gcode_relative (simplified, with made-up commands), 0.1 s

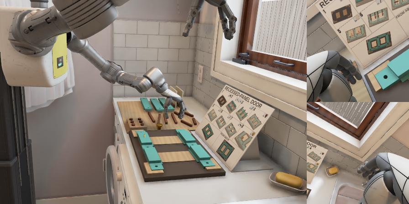R 626 -316 528, 0 0 -100, 99 -10 0, 104, tips 9 -10 133, 25 112 135, 7 113 135, -11 113 131. L 625 207 89, 2 -3 -100, -99 -14 -1, 50, tips 13 -18 134, 24 -84 136, 6 -84 135, -11 -85 131. Base. Camera 423 -1147 560, 7 96 -28, 100 -6 5

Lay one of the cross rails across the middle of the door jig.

T1 G91 G1 X0.0 Y0.3 Z0.1
T2 G91 G1 X-6.7 Y23.3 Z0.3 A0.0 B0.0 C0.0 S50.3
